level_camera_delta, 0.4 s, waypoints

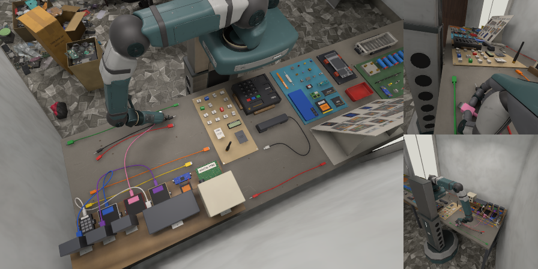R -173 890 456, 8 87 49, 99 0 -15, 4, tips 19 32 107, 18 59 108, 7 43 65. Base. Camera 1690, 3 93 38, 100 -3 0

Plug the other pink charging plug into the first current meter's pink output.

R501487495502501502496t501522486i505479485m500502498 B500500500
